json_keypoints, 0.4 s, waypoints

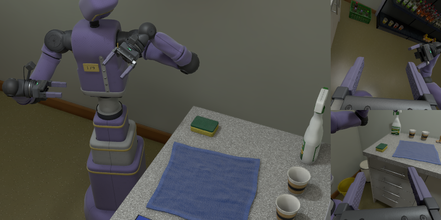R 335 -67 1133, -9 99 -7, 98 10 15, 68. L 325 138 1225, 69 -57 -45, -41 -82 41, 68. Camera 1594 490 2084, -77 -11 -63, -11 99 -4
{"right": {"points": [345.1, -186.2, 1141.8, 291.5, -71.2, 1126.5, 378.0, -62.7, 1139.9]}, "left": {"points": [242.9, 206.4, 1279.2, 307.2, 102.2, 1242.8, 343.4, 174.1, 1207.2]}}

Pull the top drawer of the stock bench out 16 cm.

{"right": {"points": [345.4, -188.0, 1141.6, 291.7, -73.1, 1126.4, 378.3, -64.5, 1139.8]}, "left": {"points": [271.1, 97.5, 1251.4, 358.0, 37.2, 1188.8, 365.5, 88.3, 1173.2]}}
